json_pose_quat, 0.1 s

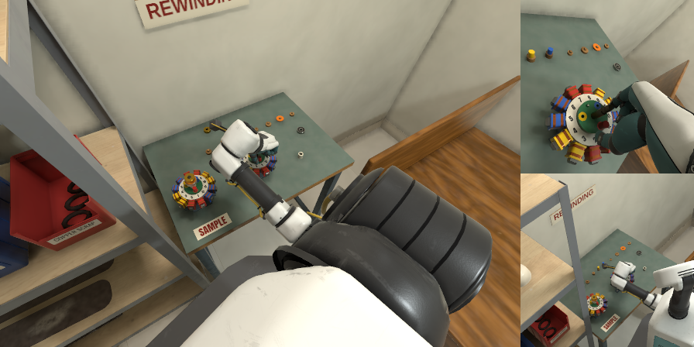R 390 -398 913, 0 0 -100, 21 -98 0, 22, tips 14 28 125, 12 85 127, 7 44 74, -10 40 66, -22 39 59. Base. Head -45 55. Camera 43 -54 1527, 40 -40 -82, -71 -71 0
{"arm": {"position": [0.390, -0.398, 0.913], "rotation": [0.001, 0.994, 0.106, 0.002], "gripper": 0.022, "thumb": [0.014, 0.028, 0.125], "index": [0.012, 0.085, 0.127], "middle": [0.007, 0.044, 0.074], "ring": [-0.010, 0.040, 0.066], "little": [-0.022, 0.039, 0.059]}, "base": [0.000, 0.000, 0.000], "head": [-0.784, 0.965]}

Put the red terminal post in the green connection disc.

{"arm": {"position": [0.389, -0.397, 0.930], "rotation": [-0.002, 0.994, 0.106, 0.000], "gripper": 0.021, "thumb": [0.015, 0.035, 0.124], "index": [0.014, 0.093, 0.126], "little": [-0.021, 0.039, 0.060]}}
